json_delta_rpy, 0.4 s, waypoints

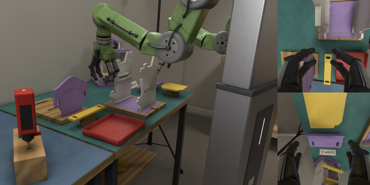R 465 -210 927, 32 -1 -95, -26 96 -10, 126, tips 18 -74 147, 18 74 147, -18 74 147, -18 -74 147. L 393 227 940, 17 -13 -98, -95 -28 -13, 44, tips 18 28 146, 18 -31 146, -18 -29 147, -18 27 147. Base. Camera -410 803 1179, 69 -67 -29, -69 -73 5

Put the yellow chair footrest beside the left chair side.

{"right": {"position": {"x": 0.0, "y": 0.2, "z": 0.1}, "thumb": {"thumb_x": 0.0, "thumb_y": 0.1, "thumb_z": 0.0}, "index": {"index_x": 0.0, "index_y": -0.1, "index_z": 0.0}, "middle": {"middle_x": 0.0, "middle_y": -0.1, "middle_z": 0.0}, "ring": {"ring_x": 0.0, "ring_y": 0.1, "ring_z": 0.0}}, "left": {"position": {"x": -48.0, "y": 129.2, "z": -77.8}, "rotation": {"roll": 9.0, "pitch": 3.7, "yaw": 1.1}, "grip": 0.48, "thumb": {"thumb_x": 0.0, "thumb_y": 9.8, "thumb_z": -0.3}, "index": {"index_x": 0.0, "index_y": -7.6, "index_z": -0.1}, "middle": {"middle_x": 0.0, "middle_y": -9.6, "middle_z": -0.4}, "ring": {"ring_x": 0.0, "ring_y": 10.3, "ring_z": -0.5}}, "base": {"forward": 0.0, "left": -0.1, "turn_left": 0.0}}
